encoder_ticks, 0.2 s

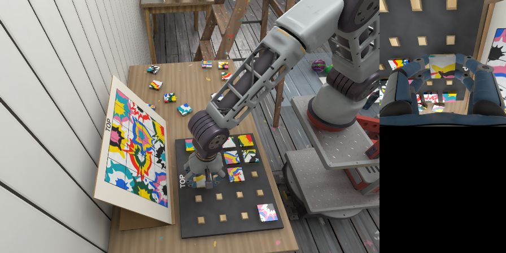R joints -23 37 98 0 45 24, 827 231 71, 0 0 -100, 100 0 0, 45, tips 18 -31 146, 18 30 146, -18 30 146, -18 -31 147. Torso joints 386. Camera 896 555 746, -5 -62 -78, -100 9 -1
1782,2472,3159,2045,2559,2320,45,18,-31,146,18,30,146,-18,30,146,-18,-31,147,386

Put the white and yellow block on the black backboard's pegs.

1755,2507,3095,2049,2584,2338,30,18,-22,144,18,16,143,-18,17,143,-18,-17,143,386
